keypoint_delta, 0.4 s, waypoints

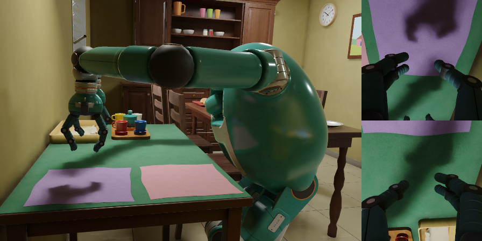R -296 219 984, -2 100 1, -98 -2 -22, 43, tips 0 -31 145, 12 29 147, -12 30 146. L -259 221 806, -3 100 -1, -98 -3 -21, 43, tips 0 30 146, 12 -30 147, -12 -30 147. Base. Camera 1105, 1 17 98, 100 -4 0

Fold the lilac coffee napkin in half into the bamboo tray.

R535517387506500502497501501t500500500i500500500m500500500 L531519385506501501506498500t500500500i500500500m500500500 B500500500
